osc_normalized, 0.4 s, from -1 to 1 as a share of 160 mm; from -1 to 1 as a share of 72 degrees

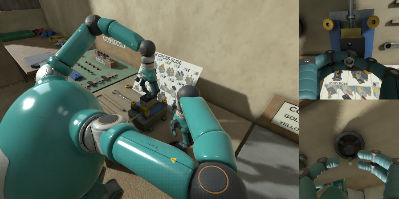R 326 -349 929, 0 0 -100, -32 -95 0, 32, tips 0 -26 129, 12 24 131, -12 24 131. L 403 -101 999, -2 -9 -100, 10 99 -9, 11, tips 0 17 128, 12 -11 130, -12 -11 131. Base. Camera -59 -533 1453, 58 54 -61, 69 -72 2

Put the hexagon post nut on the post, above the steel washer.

[0.000, 0.000, 0.000, 0.000, 0.000, 0.000, 0.49, 0.000, 0.000, 0.000, 0.000, 0.000, 0.000, 0.000, 0.000, 0.000, -0.004, -0.001, -0.015, 0.000, 0.000, 0.000, 1.00, 0.000, 0.000, 0.000, 0.000, 0.000, 0.000, 0.000, 0.000, 0.000, 0.000, 0.000, 0.000]
